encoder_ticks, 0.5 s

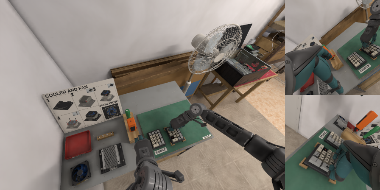R joints 25 55 -46 88 95 -67 -84, 442 -294 39, 1 -2 -100, -8 100 -2, 11, tips 17 29 107, 17 65 108, 7 43 74, -10 40 66. L joints 7 -5 -60 130 -31 -115 42, 314 -52 248, 0 0 -100, -100 0 0, 96, tips 15 12 123, 21 -106 124, 4 -106 125, -13 -107 122. Torso joints 574. Base. Camera 231 -17 799, 57 -14 -81, -23 -97 0
2331,2676,1527,3052,3130,1290,1096,11,17,29,107,17,65,108,7,43,74,-10,40,66,2131,1991,1364,3531,1695,740,2522,96,15,12,123,21,-106,124,4,-106,125,-13,-107,122,574,0,0,2048

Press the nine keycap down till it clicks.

2350,2685,1499,3039,3122,1296,1095,10,17,29,106,17,65,108,7,44,74,-10,40,66,2131,1991,1364,3532,1695,739,2521,96,15,12,123,21,-106,124,4,-106,125,-13,-107,122,574,0,0,2048
